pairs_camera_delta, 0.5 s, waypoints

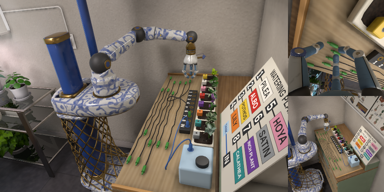R 305 -133 1365, 9 88 47, -28 47 -83, 34, tips 0 -45 146, 14 8 147, -13 8 147. Base. Camera 661, -11 -86 -50

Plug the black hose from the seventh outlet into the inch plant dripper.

position x=+0 y=+31 z=+2 rotation rx=+2.0 ry=-4.1 rz=+5.2 grip=+1 thumb thumb_x=+0 thumb_y=+0 thumb_z=+0 index index_x=+0 index_y=+0 index_z=+0 middle middle_x=+0 middle_y=+0 middle_z=+0 | base forward=+0 left=+0 turn_left=+0.0
